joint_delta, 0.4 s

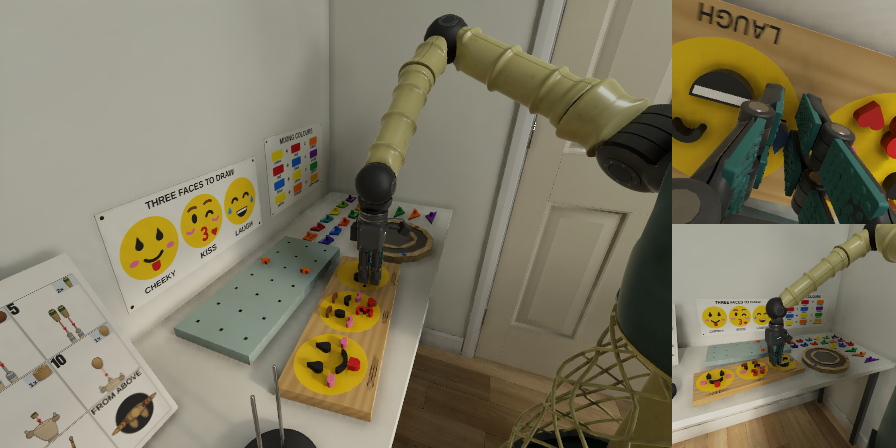R joints 138 55 19 127 -85 -52 -101, 560 -355 60, 0 0 -100, 43 90 0, 13. Torso joints 569. Base. Camera 751 277 510, -15 -89 -43, -99 16 0

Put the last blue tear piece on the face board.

R495502499498496508499495 B500500500
